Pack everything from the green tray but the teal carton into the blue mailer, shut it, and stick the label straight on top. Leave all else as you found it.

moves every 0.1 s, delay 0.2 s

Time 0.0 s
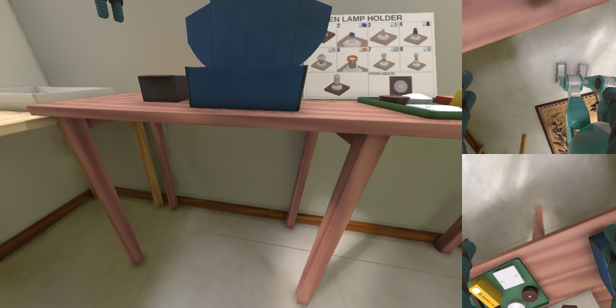C526 R557457300499600500416499554126t500425646i512574647m488574647e605413244 L469471326501600501585500447126t500575645i512426647m488426647e398436315 E532527

hold
R500498500e501502502 L500498500
R500492500e503506507 L500492500e500494500
R499485499501500500500e504505509 L500485500e500488500
R499478499e502500508 L500479499501500500500e500485501
R500472499e499495508 L500474499e502487504
R500475500500500499500e497491506 L500475499e502488505
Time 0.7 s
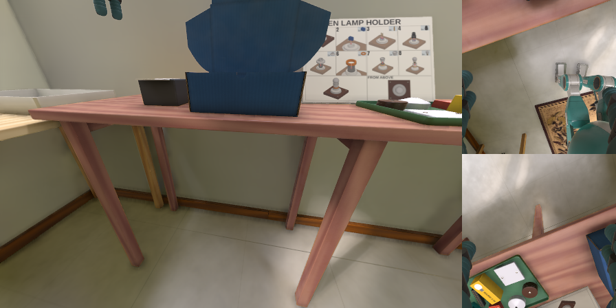C526 R557456299499600501416499554126t500425646i512574647m488574647e606419246 L469470325501600502585500447126t500575645i512426647m488426647e398436315 E532527

R500479500e497488503 L499478500500500499500e501486503
R499477499e497485501 L499478500e501484502
R499475499501500500500e496483499 L500476500501500500500e502482502
R500479500e496484498 L500479500e502483501
R500483500e496486498 L500482499e501487501
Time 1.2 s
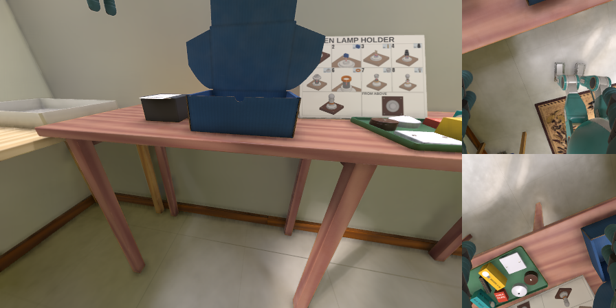C526 R556455297500600501416499554126t500425646i512574647m488574647e603426247 L468470324502600502585500447126t500575645i512426647m488426647e398442315 E532527

R499483500e496487498 L500483499e501489502
R499481499e495485497 L500482500e501486501
R500479499e493483495 L500480500e501485499
R500480500e492484495 L500480500500500500500e502486499
R500483501e491486495 L500482500e502488499
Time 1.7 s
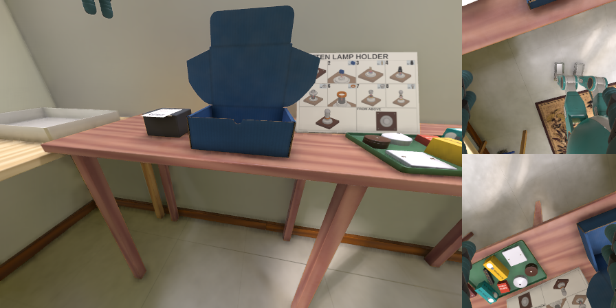C526 R555457295500600502416499554126t500425646i512574647m488574647e599429243 L467472322502600503585500447126t500575645i512426647m488426647e399446315 E532527

R500487501e490490495 L500486500e503491499
R501490502499500501500e489492493 L501490501499500501500e504492497
R502498503e490500496 L502497502e504497498
R502505503498500501500e495507501 L502503502499500501500
R502507502e500508504
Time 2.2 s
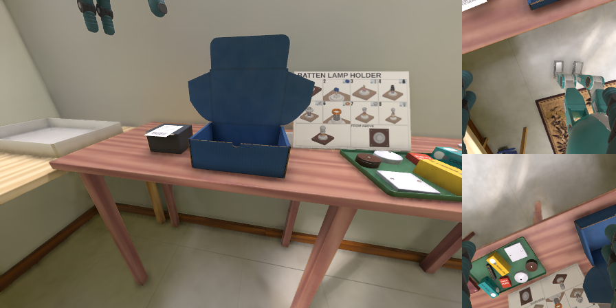C526 R554463295500600501416499554126t500425646i512574647m488574647e594437240 L467478322501600502585500447126t500575645i512426647m488426647e400454313 E532527

L500500501
hold
hold
E493499
E470496
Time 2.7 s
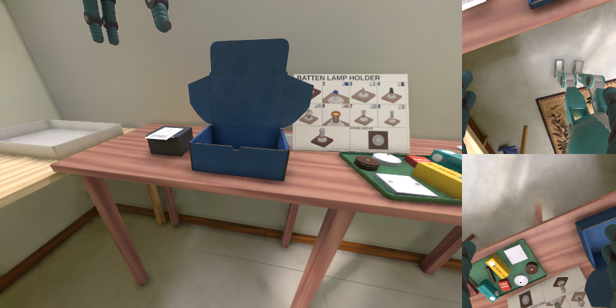C526 R555466296499600499416499554126t500425646i512574647m488574647e593440241 L467480322500600501585500447126t500575645i512426647m488426647e401456313 E532527

E438491
E411487
E399485
E410486
E439491
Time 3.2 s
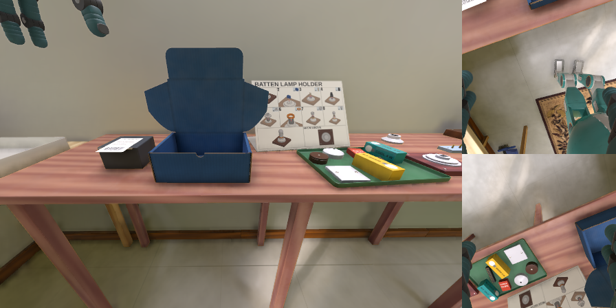C524 R536467306499600499405499530126t500425646i512574647m488574647e587441263 L444481309500600501595500470126t500575645i512426647m488426647e383457284 E517524

hold
hold
hold
hold
hold
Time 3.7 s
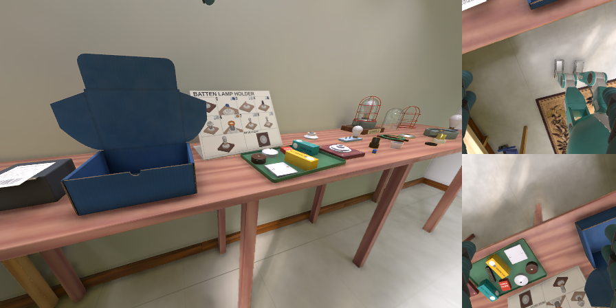C522 R515468312499600499400499504126t500425646i512574647m488574647e576442284 L426482291500600501600500497126t500575645i512426647m488426647e373457250 E502522

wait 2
B506501508
B517503523
B530506540
B541509555
B547511564
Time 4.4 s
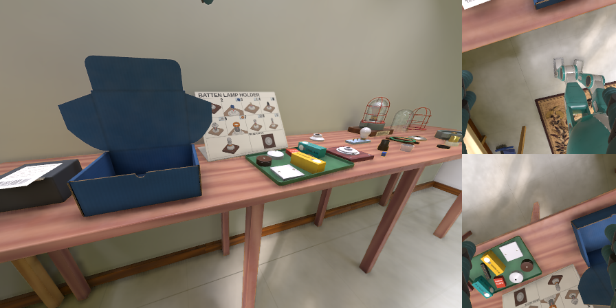C522 R515467312499600500400499504126t500425646i512574647m488574647e577442282 L425481290500600502600501497126t500575645i512426647m488426647e373458251 E502522

B549512567
B548512565
B542510557
B533508545
B522505530
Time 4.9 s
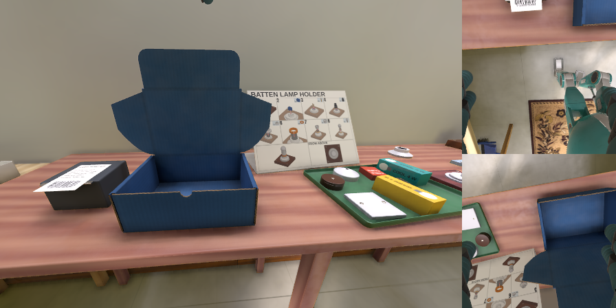C522 R515468312499600499400499504126t500425646i512574647m488574647e578442280 L425482291500600501600500497126t500575645i512426647m488426647e374457250 E502522

L500498496500500500500 B509502513
hold
hold
hold
L500501502
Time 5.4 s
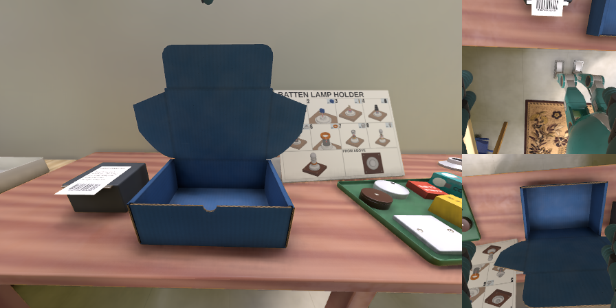C522 R515467312499600499400499504126t500425646i512574647m488574647e575442284 L425481290500600501600500497126t500575645i512426647m488426647e372457250 E502522

hold
hold
hold
hold
hold
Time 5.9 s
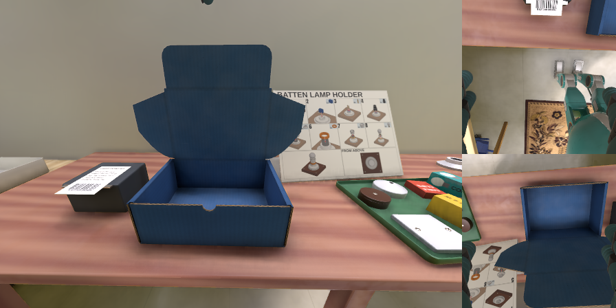C522 R515468312499600499400499504126t500425646i512574647m488574647e576442284 L425482291500600501600500497126t500575645i512426647m488426647e373457250 E502522

R507506500t500504500i500496500m500496500e510499498 L500508507502499497500t500496500i500504500m500504500e496498491
R517512499t500512500i500488500m500488500e522497494 L500518514505498494500t500488500i500512500m500512500e492496482
R529520498e535495489 L499529522509496490500t500488500i500512500m500512500
R537527497500499500500t500510499i500490499m500490499e544493483 L500538530512494486500t500490500i500511500m500511500
R545535497t500507499i500489499m500489499e548495479 L500545537515491482500t500493500i500511500m500511500e487516473
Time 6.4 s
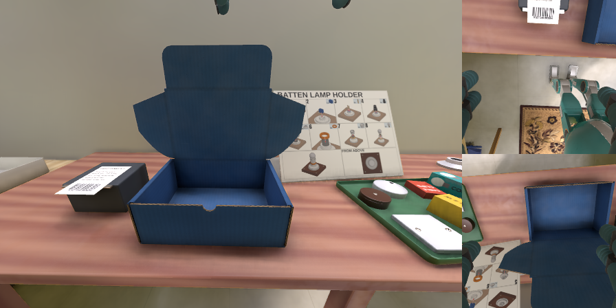C522 R519471312499600499400499504115t500433646i512565647m488565647e580441283 L426487295506600506600494499116t500567646i512434647m488434647e371457246 E502522

R549537497t500506500i500489500m500489500e548505478 L501545541517488480500t500494500i500511500m500511500e489517474
R549538497500500500500t500506500i500495500m500495500e545516479 L502540540517486479500t500495500i500504500m500504500
R549540497t500506500i500496500m500496500e541520479 L504534539516484479500t500494500i500504500m500504500
R548541497t500499500i500496500m500496500 L505526536514482480500t500501500
R548541497500499499500t500510501i500486500m500486500 L506518533513480481500t500490501i500513500m500513500
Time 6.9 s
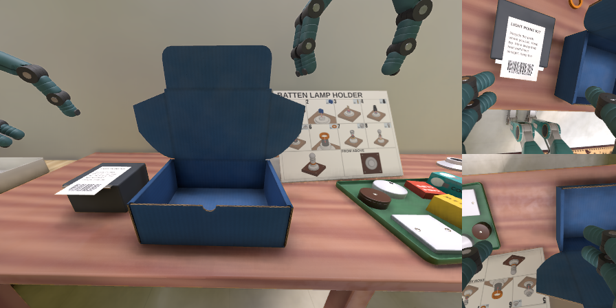C522 R544490310499600500400499503091t500444646i512552647m488552647e604443272 L426509315533587536591460512092t500556646i512447647m488447647e365464234 E502522

R547540497t500503500i500499500m500499500 L507508529512479481500t500497500i500501500m500501500
R547542497t500509500i500496500m500496500 L509502525510478481500t500495500i500503500m500503500
R546543498t500499499i500506500m500506500 L510494522507477482500t500501499i500495500m500495500
R545543498 L511488520505476482500
R544544497 L511481517504475483500
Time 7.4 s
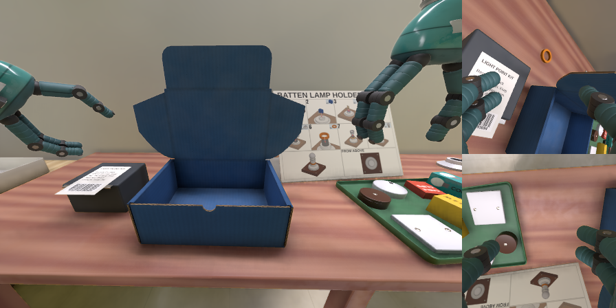C522 R570513308500600500400500502077t500452646i512546647m488546647e623453259 L430514332540563566564429530080t500550646i512453647m488453647e364476231 E502522

R543544497 L511476514503475483500
R540540498501499500500 L511473512502477485500
R535535498 L510475510501479487500
R525526498500500500500 L507480507500484490500
R516517499 L505487505500490493500
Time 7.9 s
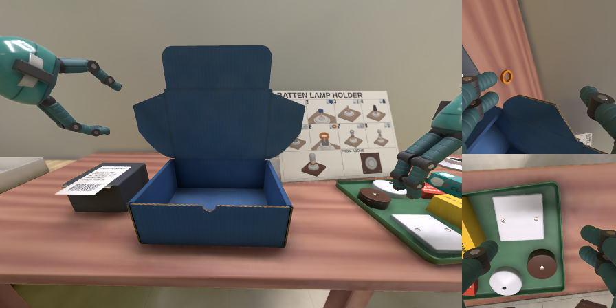C522 R592535307500600500400500501083t500449645i512550647m488550647e632461247 L436502340525549584523413544084t500551646i512450647m488450647e370492238 E502522

R507508500 L502493502500495497500
L501498500500498499500
R500500500 L500500500
hold
R500501500t500499500i500501500m500501500
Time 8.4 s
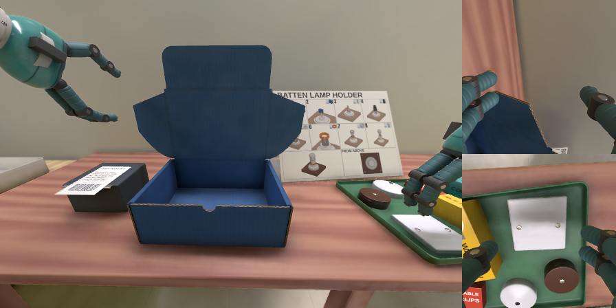C522 R598542306500600500400500501083t500449645i512550647m488550647e634463244 L437497342517547586509412546084t500551646i512450647m488450647e375497245 E502522

R500507500
R500514500
R500521500
R500525499
R501523499
R501516500
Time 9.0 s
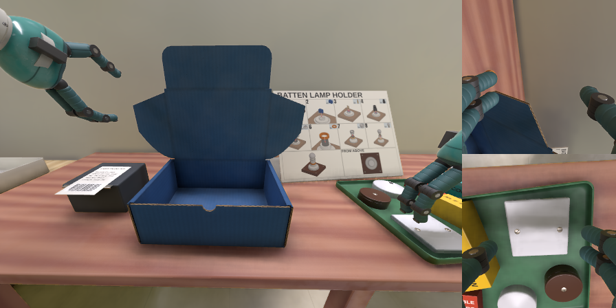C522 R599548306500600500400500501085t500448645i512550647m488550647e634467246 L437497342517547586509412546084t500551646i512450647m488450647e375497245 E502522

R500508500
hold
hold
hold
hold
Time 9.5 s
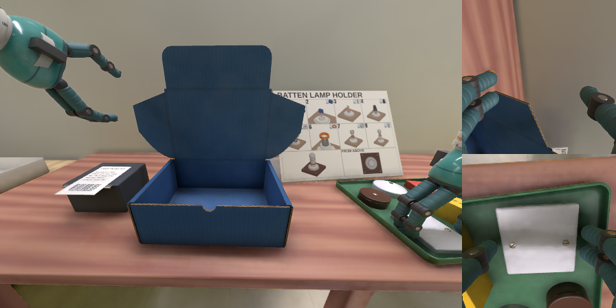C522 R599554306500600500400500501085t500448645i512550647m488550647e633469246 L437497342517547586509412546084t500551646i512450647m488450647e375497245 E502522

R500501500
R500502500
R500503500
R500503500
hold
R500502500
R500500500
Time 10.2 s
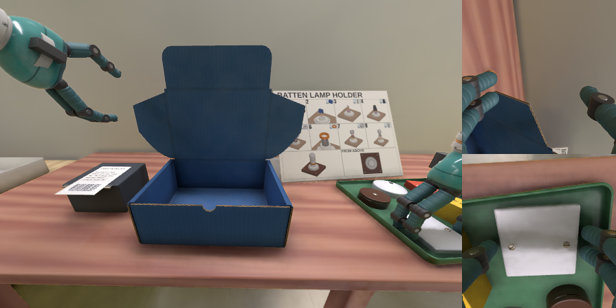C522 R599555306500600500400500501085t500448645i512550647m488550647e633470246 L437497342517547586509412546084t500551646i512450647m488450647e375497245 E502522

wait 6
Rt500505500i500496500m500496500
Rt500511500i500489500m500489500
Rt500504500i500497500m500497500
Rt500507500i500496500m500496500
Rt500512500i500493500m500493500
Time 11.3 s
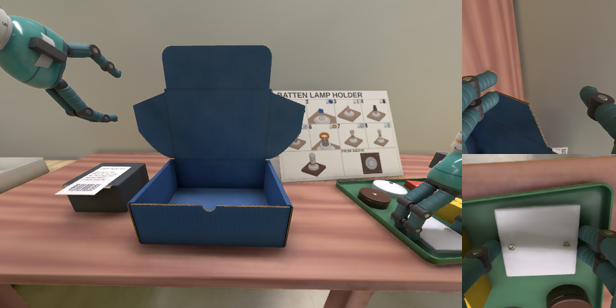C522 R599555306500600500400500501076t500453645i512546647m488546647e633470246 L437497342517547586509412546084t500551646i512450647m488450647e375497245 E502522

Ri500492500m500492500
R500500499t500513499i500490500m500490500
Rt500513499i500489500m500489500
hold
hold
R501490500
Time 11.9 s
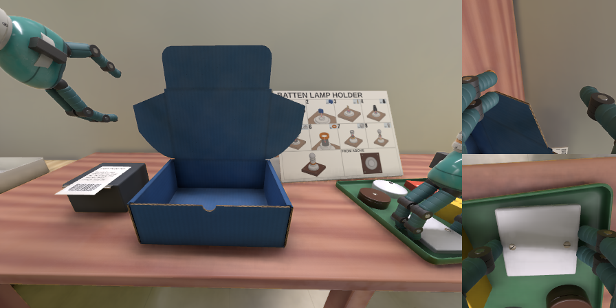C522 R599555306500600500400500501075t500454646i512546647m488546647e633470246 L437497342517547586509412546084t500551646i512450647m488450647e375497245 E502522

R499478500
R493464502
R483458503
R465463505
R448473508
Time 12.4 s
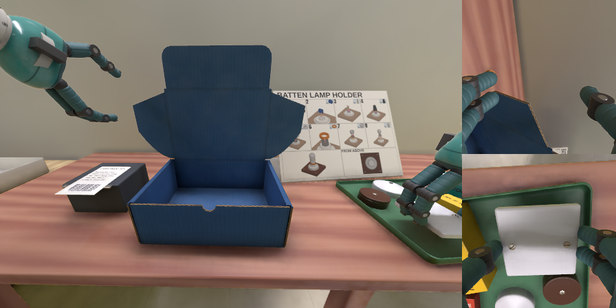C522 R597544306500600500400500502075t500454646i512546647m488546647e634466245 L437497342517547586509412546084t500551646i512450647m488450647e375497245 E502522

R438480510e476501536
R437482510500501500500e472500538
R437485509e468501538
R436489509e463504539
R435490510e458503537
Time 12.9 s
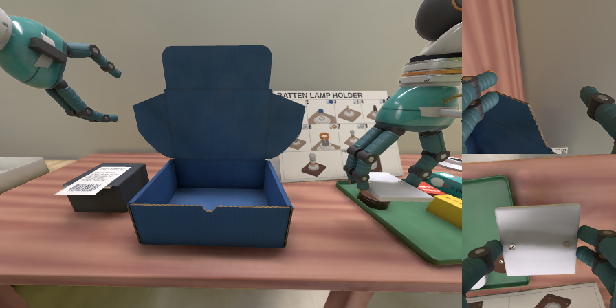C522 R568531311500600500400500502075t500454646i512546647m488546647e624464259 L437497342517547586509412546084t500551646i512450647m488450647e375497245 E502522

R435493509e454503535
R435495509e451503532
R435498509500500501500e447504528
R436499510e445503524
R435500510e441502520
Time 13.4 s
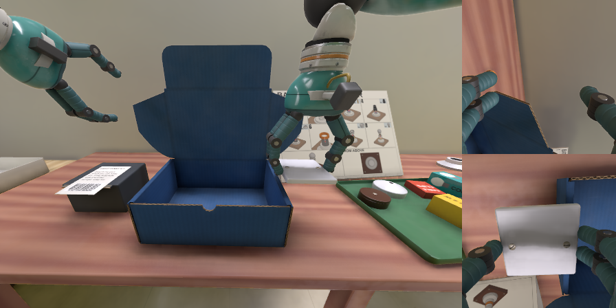C522 R533527316500600499400500502075t500454646i512546647m488546647e601465279 L437497342517547586509412546084t500551646i512450647m488450647e375497245 E502522

R436504509e439504516
R439507509
R457527506
R477548503
R493554501
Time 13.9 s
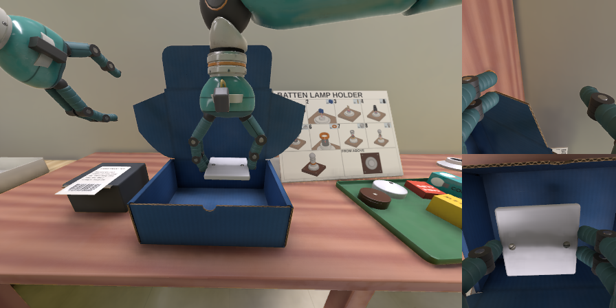C522 R498532321500600500400500502075t500454646i512546647m488546647e565470289 L437497342517547586509412546084t500551646i512450647m488450647e375497245 E502522

R499547500
R500534500
R500523500
R500513500e498504499
R500508500
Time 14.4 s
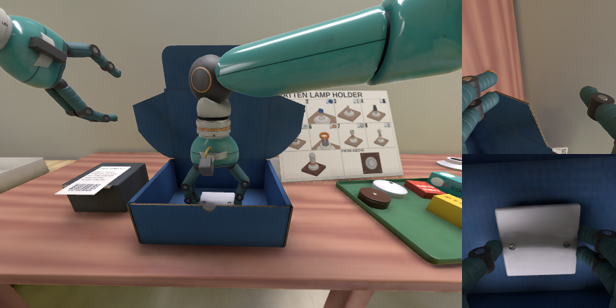C522 R496553321500600500400500502075t500454646i512546647m488546647e561481287 L437497342517547586509412546084t500551646i512450647m488450647e375497245 E502522

R500504500
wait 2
R501501500t500510500i500492500m500492500
R501500500t500503500i500497500m500497500
R500499500t500499500i500501500m500501500
R500496500t500498500i500502500m500502500
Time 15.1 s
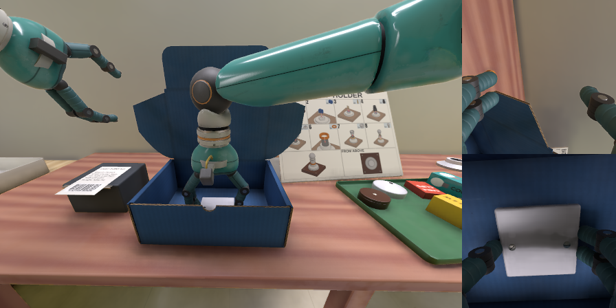C522 R496556321500600500400500502076t500454646i512546647m488546647e561483287 L437497342517547586509412546084t500551646i512450647m488450647e375497245 E502522

R500490500t500497500i500503500m500503500
R501481500t500496500i500504500m500504500
R501466500t500495500i500504500m500504500
R502453500t500505500i500496500m500496500
R509447500t500514500i500489500m500489500
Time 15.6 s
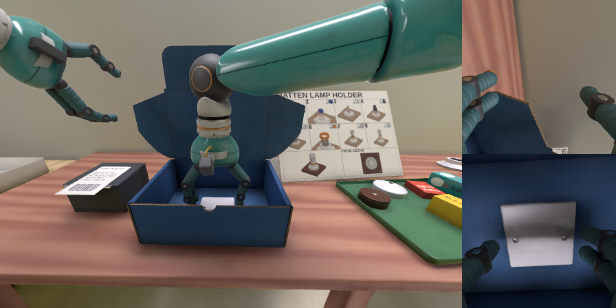C522 R496550321500600500400500502083t500449646i512550647m488550647e562480287 L437497342517547586509412546084t500551646i512450647m488450647e375497245 E502522

R519450498t500513500i500489500m500489500e520470501
R538467496i500488500m500489500e538478497
R556487495t500503500i500495500m500495500e553490492
R565499494t500503500i500495500m500495500
R566500494t500503499
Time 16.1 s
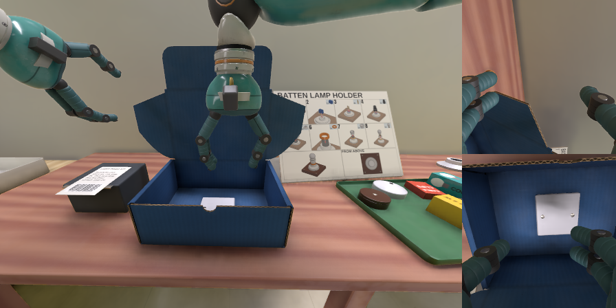C522 R508527320500600501400500502060t500461646i512538647m488539647e572467288 L437497342518547587509412546084t500551646i512450647m488450647e375497245 E502522

R564500494t500502500
R564501494500499499500t500505499i500496499m500496499
R565502494500498499500t500500501i500499500m500499500e548494471
R565503494499497499500t500499500e544493469
R565504494499496500500i500501500m500501500e541494466
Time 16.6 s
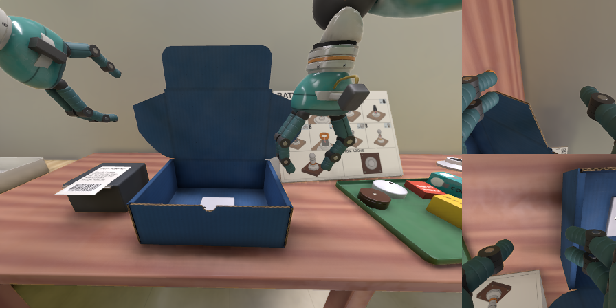C522 R543527317500600501400500501051t500466645i512534646m488534646e603466277 L437497342518547586509412546084t500551646i512450647m488450647e375497245 E502522

R564505494500496500500
R565506494500496499500
R564507494499496499500
R564508495499496500500
R564509495500496500500
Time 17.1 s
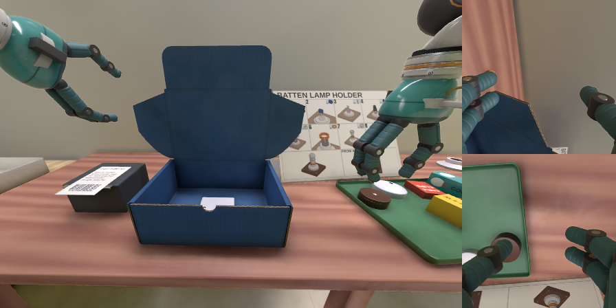C522 R578530313500600500400500494053t500464645i512534647m488535647e624463259 L437497342518547586509412546084t500551646i512450647m488450647e375497245 E502522

R564510494500496500500
R562510494500496500500e513494474
R556512494500496499500e509495480
R547514496500497499500e506499486
R529518497500498500500
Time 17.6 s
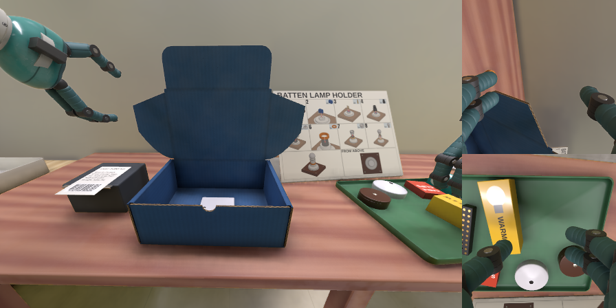C522 R614536310500600500401500486053t500464645i512534646m488535647e636461241 L437497342517547587509412546084t500551646i512450647m488450647e375497245 E502522

R512518499
R503511500
hold
hold
hold
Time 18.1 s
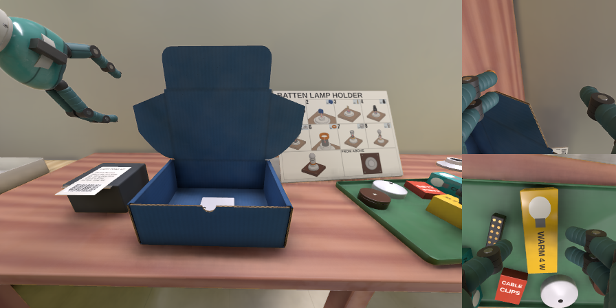C522 R623542309500600500401500485053t500464645i512534646m488535647e636463239 L437497342517547586509412546084t500551646i512450647m488450647e375497245 E502522

R499511500i500501500
R499521501
R499525500
R500521500
R500513500
hold
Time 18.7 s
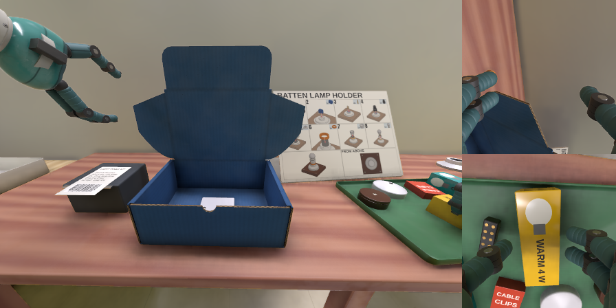C522 R622549309500600500401500484054t500464645i512535646m488535647e636466240 L437498342517547586509412546084t500551646i512450647m488450647e375497245 E502522

hold
Rt500504500i500496500m500496500
Rt500512500i500488500m500488500
Rt500512500i500488500m500488500
Rt500511500i500488500m500489500
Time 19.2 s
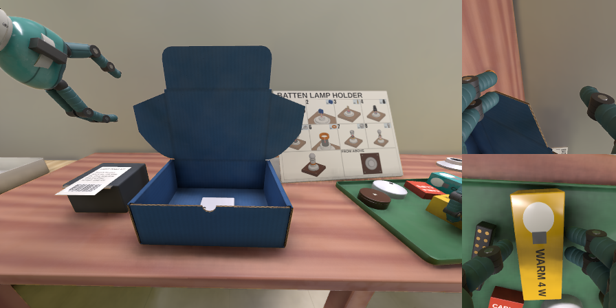C522 R622553309500600500401500485050t500466645i512534647m488533647e636468241 L437497342517547586509412546084t500551646i512450647m488450647e375497245 E502522

Rt500502499i500499499m500499499
Rt500505498i500498499m500497499
Rt500508497i500496498m500495498
hold
Rt500509497i500493498m500492498
Rt500509498
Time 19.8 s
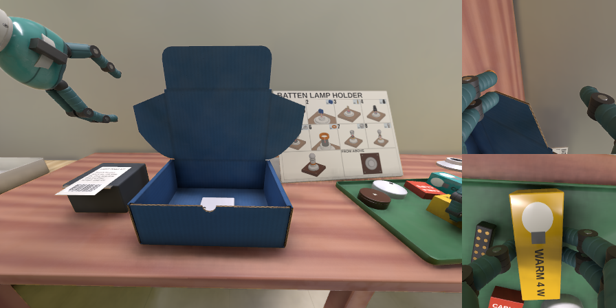C522 R622552309500600500401500485036t500473645i512527647m488526647e636468241 L437497342517547586509412546084t500551646i512450647m488450647e375497245 E502522

hold
R500498500
R500490500
R499479501
R493466501500501500500
R483459501
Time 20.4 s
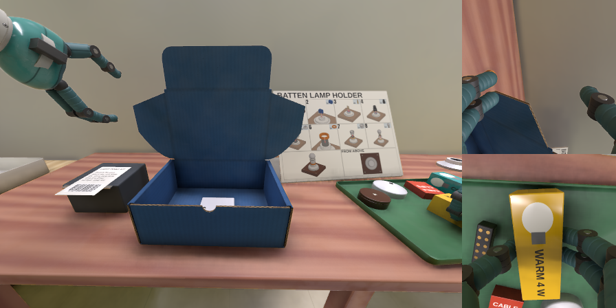C522 R622551309500600500401500484035t500474645i512526646m488526647e636467241 L437497342517547586509412546084t500551646i512450647m488450647e375497245 E502522

R465464503500502499500
R448475505500503500500e492493517
R439482506500504500500e488497524
R437484506500504500500e485500528
R438484506500504500500e482502530
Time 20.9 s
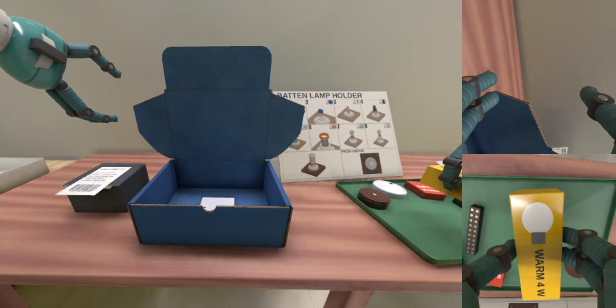C522 R608534311500600500401500488035t500474645i512526646m488526647e635461243 L437497342517547586509412546084t500551646i512450647m488450647e375497245 E502522

R437487505499504500500e478503534
R436488506500504501500e474503535
R436490506500504501500e470503536
R436491506500504500500e465502535
R436493506500504500500e461502535
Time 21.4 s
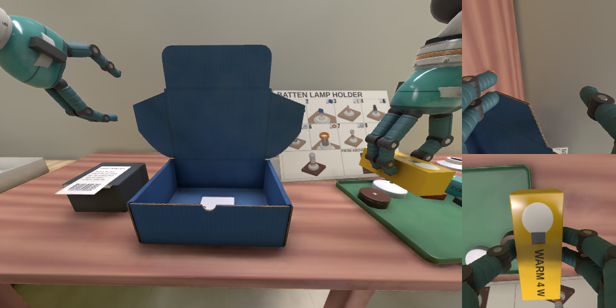C522 R574526314500600500400500495035t500474645i512526646m488526647e624462259 L437497342517547586509412546084t500551646i512450647m488450647e375497245 E502522

R436494506500503501500e458502533
R436497505500503501500e455503531
R435496506
R436497506500501500500
R436500506
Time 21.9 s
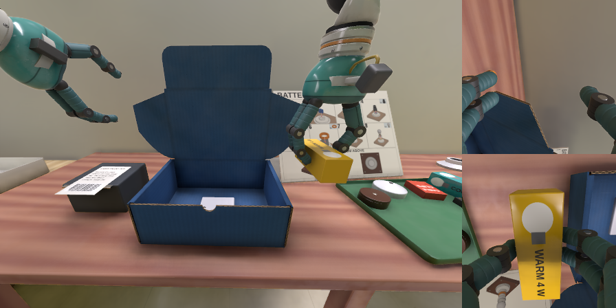C522 R536522317500600500400500502035t500474645i512526646m488526647e597463280 L437497342517547586509412546084t500551646i512450647m488450647e375497245 E502522

R435501506
R436503506
R440508505e443502507
R459528503e460512503
R480548502e480525500
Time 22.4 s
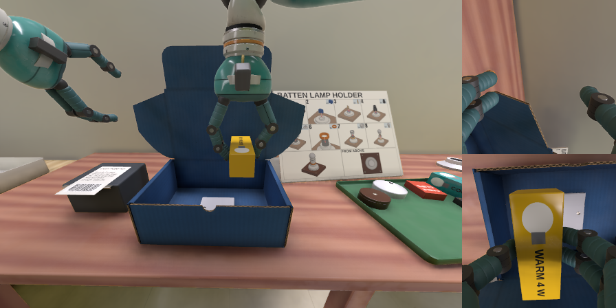C522 R502523321500600499400500502035t500474645i512526646m488526647e565465288 L437497342517547586509412546084t500551646i512450647m488450647e375497245 E502522

R495555501e493530499
R499546500
R500532500
R500520500
R500512500
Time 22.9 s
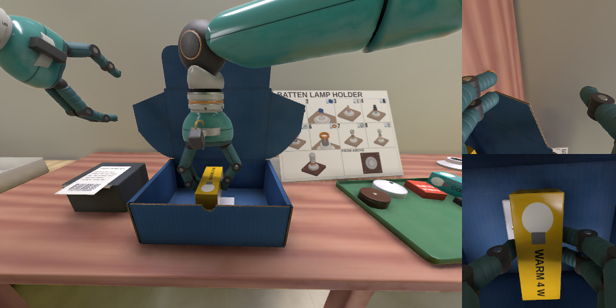C522 R494544322500600500400500503035t500474645i512526646m488526647e559475288 L437497342517547586509412546084t500551646i512450647m488450647e374497245 E502522

R500509500
R500505500
hold
hold
R500500500t500504499i500497499m500496499
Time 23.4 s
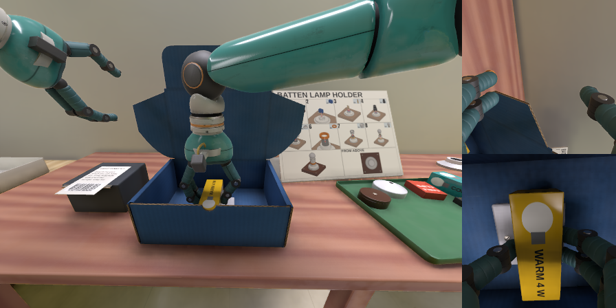C522 R494550322500600500400500502035t500474645i512526646m488526646e558479288 L437497342517547586509412546084t500551646i512450647m488450647e374497245 E502522

R500499500t500499500i500500501m500500501
R500498500t500498500i500502500m500502500
R500496500t500498500i500503500m500503500
R500490500t500497500i500504500m500504500
R501481500t500495500i500505500m500505500
R501465500i500503500
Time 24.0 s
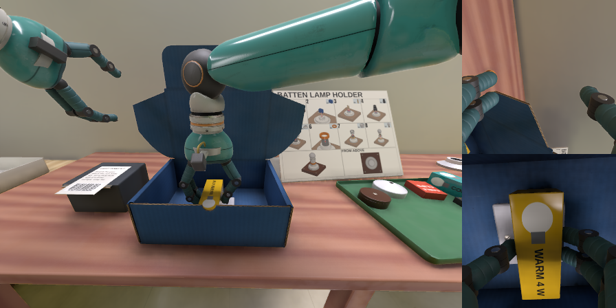C522 R494549322500600500400500502040t500471645i512529646m488528647e559478288 L437497342517547586509412546084t500551646i512450647m488450647e375497245 E502522

R502452500500501500500t500496500i500503500m500503500
R509447499500504500500t500490500i500510500m500510500e512468501
R521450498500508500500t500490500i500510500m500510500
R541467498500514500500
R558489497499520500500
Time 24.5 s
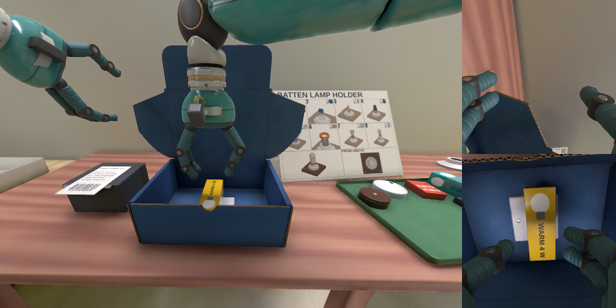C522 R495530321500600500400500505053t500464646i512534647m488534647e562469289 L437497342517547586509412546084t500551646i512450647m488450647e375497245 E502522

R566499496499523500500
R567499496500523500500e559496483
R565501498500524500500e554495480
R565504501499526500500e549497477
R565508506499527500500
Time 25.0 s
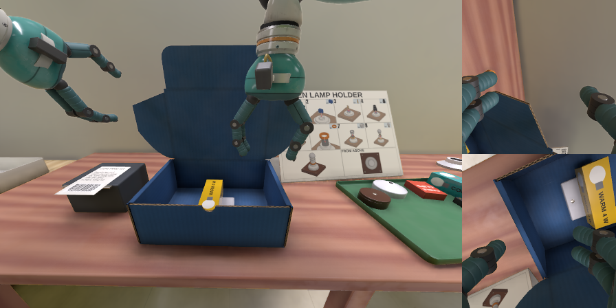C522 R524522320500600501408499539068t500457645i512542646m488542647e589463284 L437497342518547586509412546084t500551646i512450647m488450647e374497245 E502522

R564510510500528499500
R563515511500529499500
R562518512500528500500
R561521512500528500500
R559524511500527500500e518506483
